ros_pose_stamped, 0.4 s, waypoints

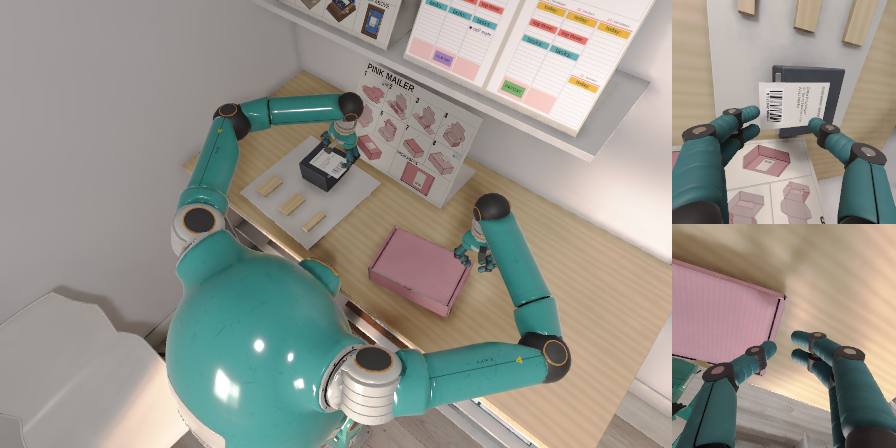R 481 -208 142, 0 -1 -100, 50 -87 1, 16, tips 0 -17 146, 12 16 146, -12 16 147. L 539 303 144, -2 27 -96, -5 96 27, 54, tips 0 36 146, 12 -34 147, -12 -35 147. Base. Camera -91 -382 1190, 35 42 -84, 66 -74 -9
right_pose: {position: {x: 0.4811, y: -0.2080, z: 0.1420}, orientation: {x: 0.966, y: 0.259, z: -0.001, w: 0.004}}
right_gripper: {position: 0.0155}
right_thumb: {thumb_x: 0.0000, thumb_y: -0.0169, thumb_z: 0.1457}
right_index: {index_x: 0.0115, index_y: 0.0159, index_z: 0.1465}
right_middle: {middle_x: -0.0115, middle_y: 0.0155, middle_z: 0.1466}
left_pose: {position: {x: 0.5388, y: 0.3032, z: 0.1439}, orientation: {x: 0.025, y: -0.990, z: -0.139, w: 0.006}}
left_gripper: {position: 0.0536}
left_thumb: {thumb_x: 0.0000, thumb_y: 0.0361, thumb_z: 0.1456}
left_index: {index_x: 0.0115, index_y: -0.0343, index_z: 0.1468}
left_middle: {middle_x: -0.0115, middle_y: -0.0350, middle_z: 0.1466}
base: {forward: 0.0000, left: 0.0000, turn_left: 0.000}

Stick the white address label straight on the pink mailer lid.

right_pose: {position: {x: 0.4811, y: -0.2079, z: 0.1415}, orientation: {x: 0.966, y: 0.257, z: -0.001, w: 0.004}}
right_gripper: {position: 0.0160}
right_thumb: {thumb_x: 0.0000, thumb_y: -0.0172, thumb_z: 0.1458}
right_index: {index_x: 0.0115, index_y: 0.0163, index_z: 0.1466}
right_middle: {middle_x: -0.0115, middle_y: 0.0159, middle_z: 0.1467}
left_pose: {position: {x: 0.5391, y: 0.3014, z: 0.1240}, orientation: {x: 0.028, y: -0.990, z: -0.138, w: 0.005}}
left_gripper: {position: 0.0542}
left_thumb: {thumb_x: 0.0000, thumb_y: 0.0363, thumb_z: 0.1457}
left_index: {index_x: 0.0115, index_y: -0.0347, index_z: 0.1469}
left_middle: {middle_x: -0.0115, middle_y: -0.0353, middle_z: 0.1467}
base: {forward: 0.0000, left: 0.0001, turn_left: 0.000}
